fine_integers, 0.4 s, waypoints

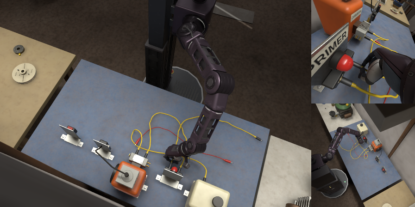R 205 -651 52, 18 -31 -94, -98 5 -20, 0, tips 13 32 90, 15 47 92, 5 38 53, -8 36 47, -18 35 43. Base. Camera 204 -901 1197, -15 39 -91, 92 39 2
20548,-65068,5242,20425,-22210,5391,0,1322,3199,9037,1535,4720,9198,550,3804,5336,-835,3592,4749,-1845,3512,4341,0,0,0

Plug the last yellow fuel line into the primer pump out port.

20563,-65489,5273,20417,-22204,5398,0,1604,4260,8487,1729,3675,8555,549,3815,5316,-839,3601,4710,-1808,3505,4374,2,-20,0
